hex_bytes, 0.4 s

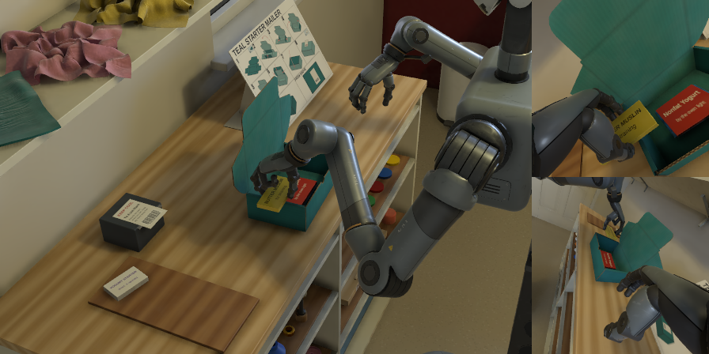R 243 1089 1775, -8 100 -3, -89 -8 -45, 63, tips 17 7 124, 27 86 125, 6 87 124, -16 87 121. L -27 1126 1451, -2 100 -1, 91 1 -42, 52, tips 17 -13 124, 27 -82 125, 6 -82 124, -13 -42 57. Base. Camera 1248, -3 60 80, 100 5 0

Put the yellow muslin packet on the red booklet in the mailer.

800800800800800800561800800800800800800800800800800800800CE77B283280F8067F69BE800800800800800800800800800800800800800800800
